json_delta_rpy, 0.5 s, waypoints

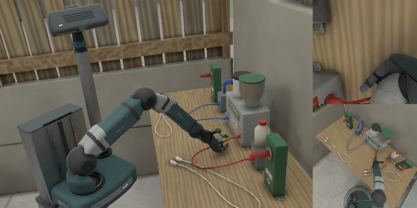R 242 726 875, 9 99 -14, 17 -15 -97, 12, tips 15 27 124, 15 67 126, 7 42 71. Base. Camera 997 -511 1780, -64 64 -42, 74 67 -11

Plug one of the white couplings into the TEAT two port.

{"arm": {"position": {"x": -2.6, "y": -7.1, "z": 7.6}, "rotation": {"roll": -0.1, "pitch": 0.0, "yaw": 0.0}, "thumb": {"thumb_x": -0.3, "thumb_y": -0.2, "thumb_z": 0.0}, "index": {"index_x": -0.1, "index_y": 0.7, "index_z": 0.0}, "middle": {"middle_x": 0.0, "middle_y": 1.1, "middle_z": 2.9}}}
